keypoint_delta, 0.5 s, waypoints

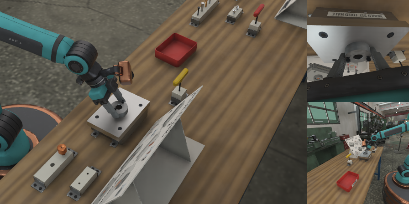R -101 963 869, 48 87 -12, 25 0 97, 59. Camera 1041, 1 73 68, 100 -2 0

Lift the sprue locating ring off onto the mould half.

R498490499506499512499498493
